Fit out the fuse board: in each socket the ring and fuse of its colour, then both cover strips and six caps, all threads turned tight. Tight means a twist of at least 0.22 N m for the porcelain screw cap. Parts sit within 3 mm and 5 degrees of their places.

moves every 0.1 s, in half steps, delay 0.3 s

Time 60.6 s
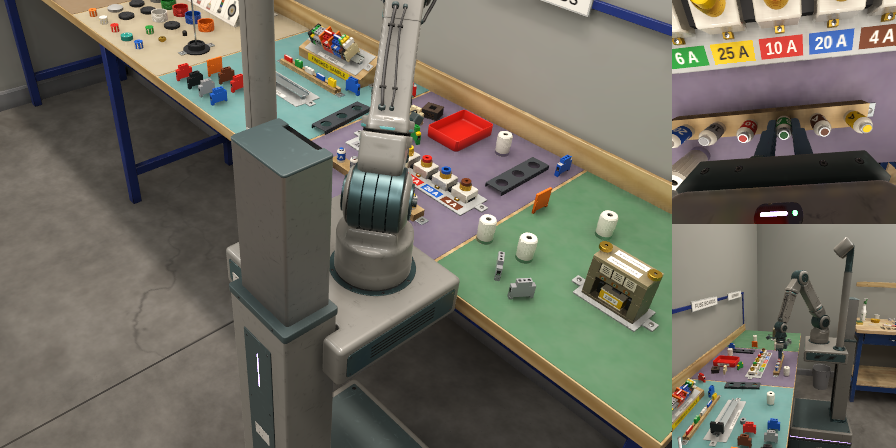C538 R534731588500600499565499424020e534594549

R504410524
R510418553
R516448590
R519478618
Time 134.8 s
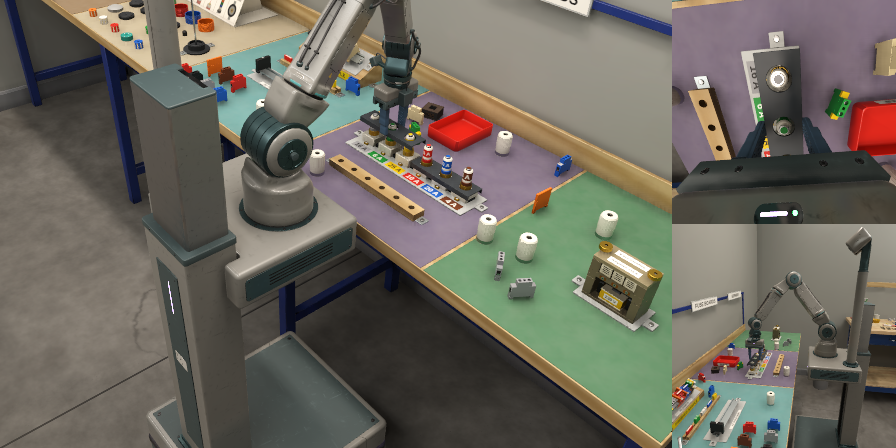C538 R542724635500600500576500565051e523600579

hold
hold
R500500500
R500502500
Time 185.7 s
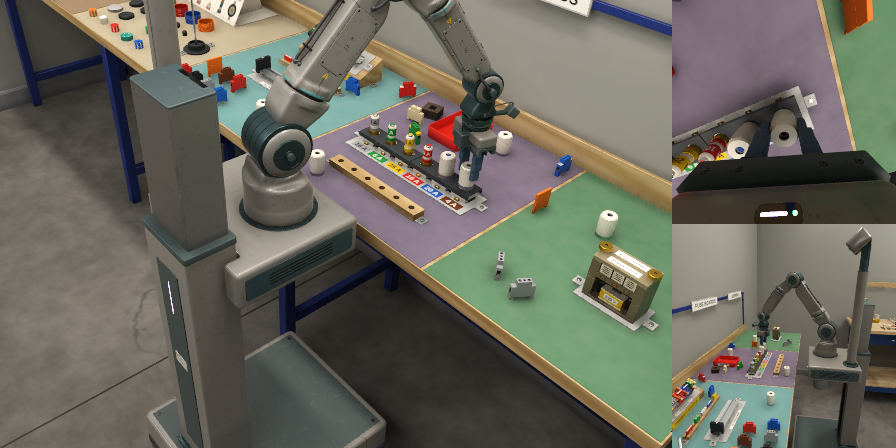C538 R583721587501600500507500400036e526597570

R496502499502620501500
R496502499502620501500
R496502499502622501500
R498504499501622498500
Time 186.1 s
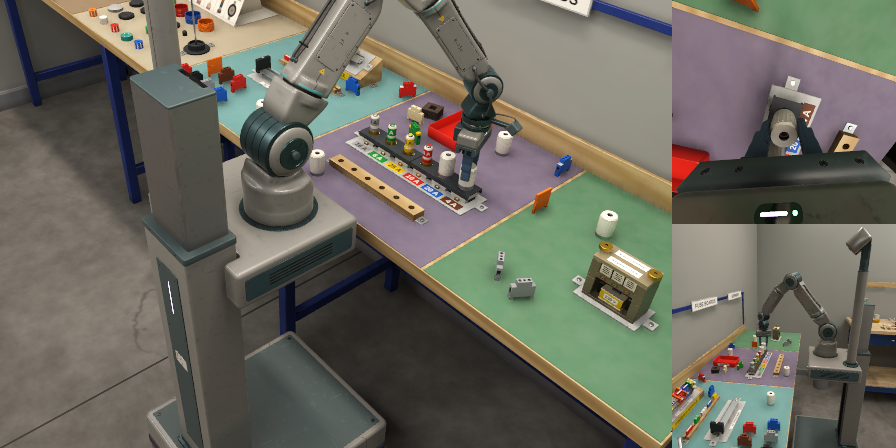C538 R583721587500600499435500424036e523599578

R498504499501620498500
R498504499501620498500
R498504499501620498500
R499504498501620498500
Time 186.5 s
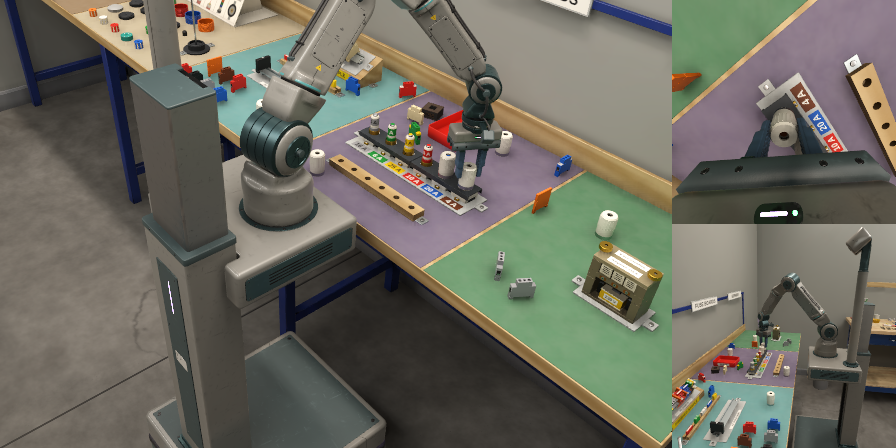C538 R583721587500600500400500504036e520602587

R499504498500620500500
R501504498500612500500
R501504498498572499500
hold
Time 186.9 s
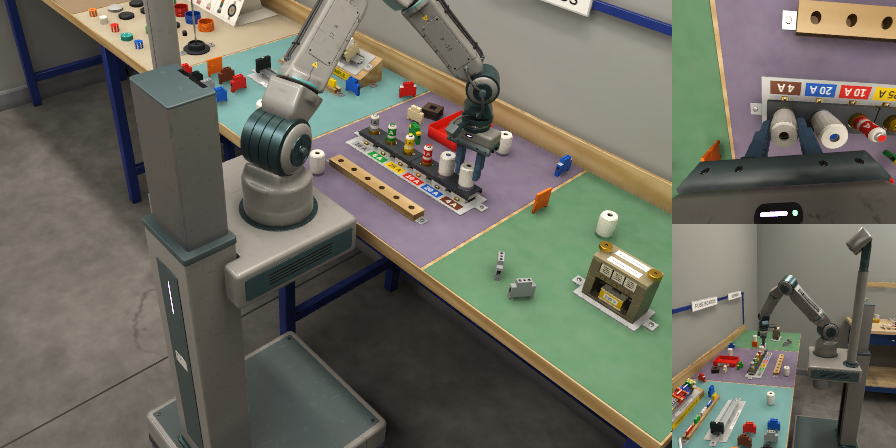C538 R582721587500600500441500580036e516606596

hold
hold
R501504498498450499511
R501504498498400499500
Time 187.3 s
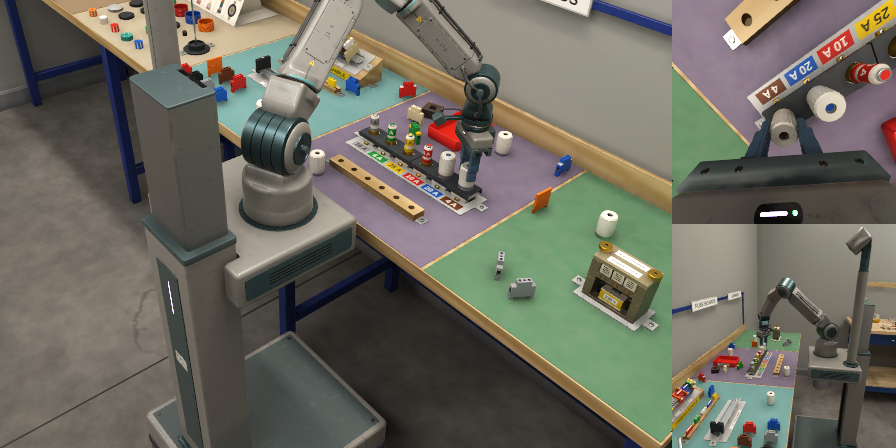C538 R582721587500600500480500598036e515609599

R501500498499380502500
R498498499499378502500
R500500500500378500500
R500500500500380500500
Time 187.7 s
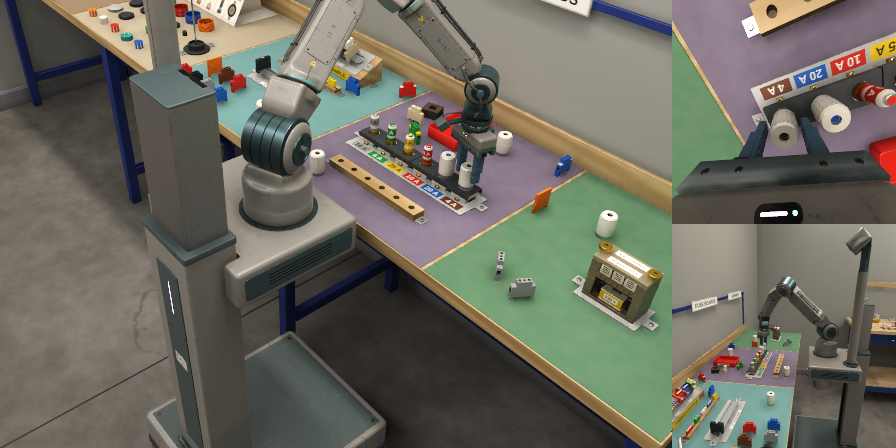C538 R582722587500600500430500571047e517605593

R500500500500380500500
R500498500500380500500
R500500500500380500500
R500500500500380500500
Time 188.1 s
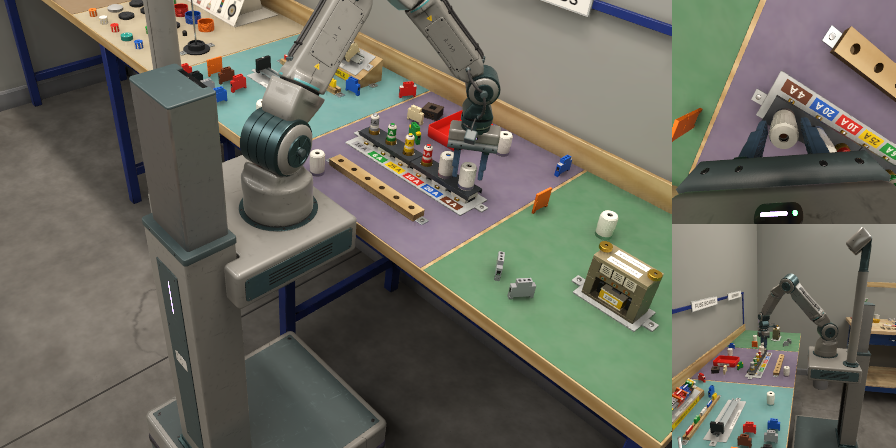C538 R582722587500600500400500500047e521601584

R500500500498380499500
R500498500498380499500
R499500502499380502500
R500500500499380502500
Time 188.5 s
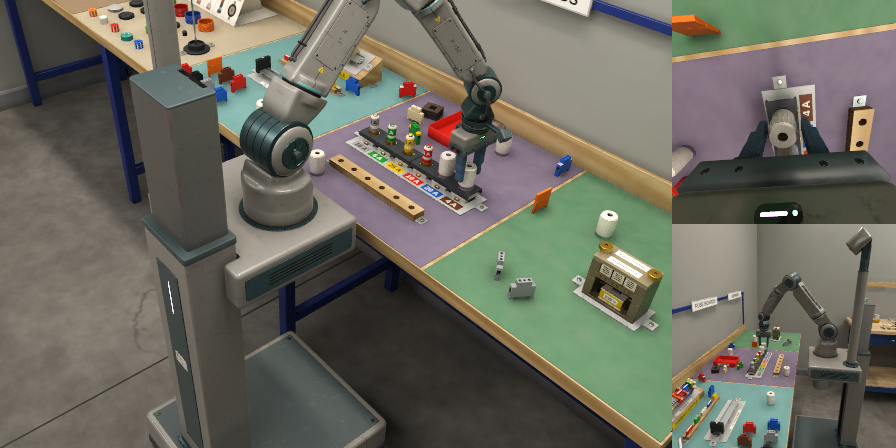C538 R582722587501600500447500415047e524598575

R500500500500380500500
R498500499500380500500
R500500500500380500500
R500500500500380500500
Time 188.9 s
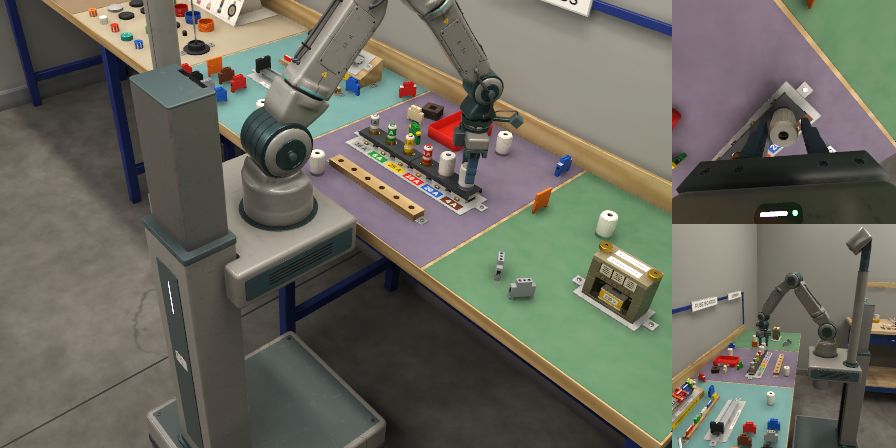C538 R582722587500600500522500402047e528597567

R500498500500380500500
R500500500500380500500
R500500500501380498500e512502472
R500500500501380498500
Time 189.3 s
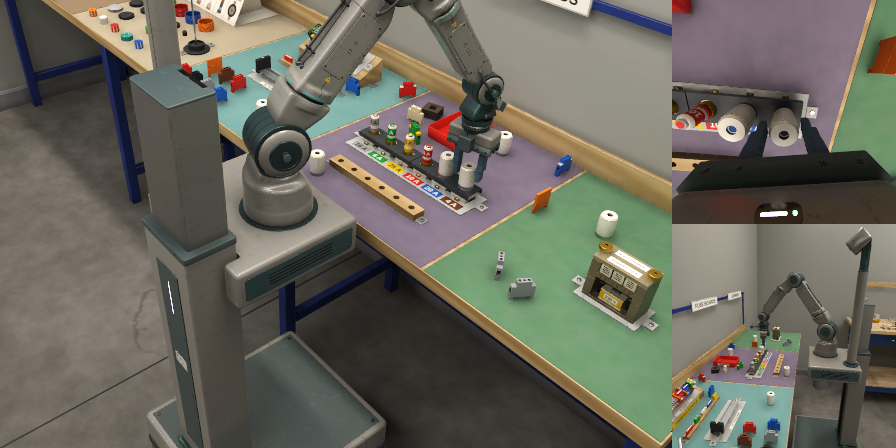C538 R582722587500600500594500467047e531597559

R499498502498380499500
R500500500498380499500
R500500500500380500500
R498500499500380500500
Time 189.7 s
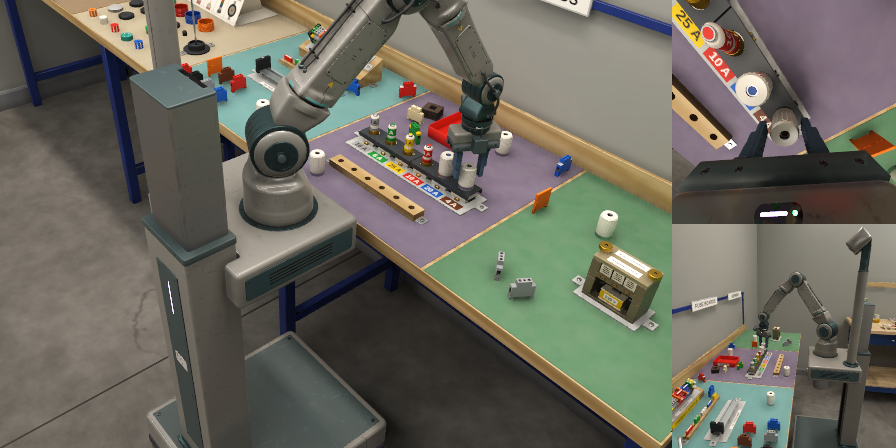C538 R582722587500600500590500543047e534598553

R500500500500380500500
R500500500500380500500
R500500500501380498500
R500500500501388498500
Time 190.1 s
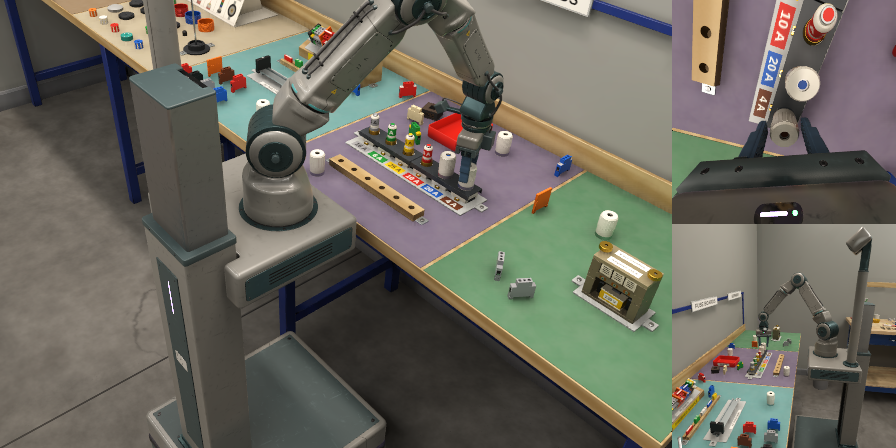C538 R582722587500600499512501599047e538600544

R500500500500430500500
R500500500500474500500
hold
hold
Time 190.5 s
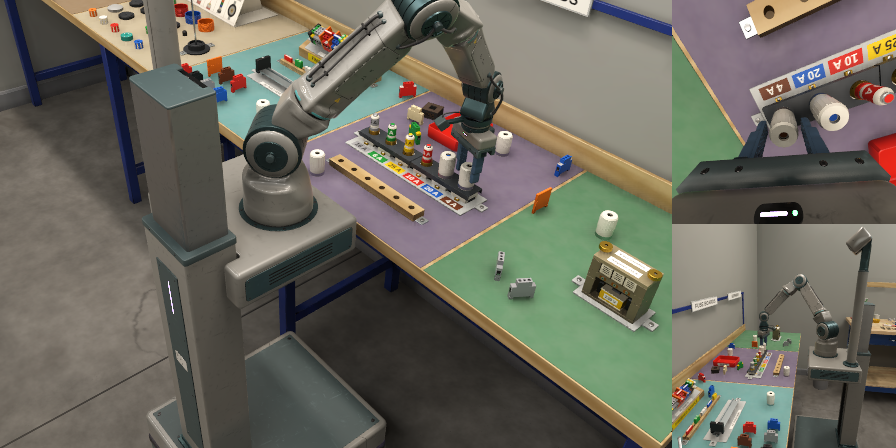C538 R582722587500600500441501581047e541603537

R500500500500550500484
R500500500501598502500
R499500502501616502500
R500500500500618500493
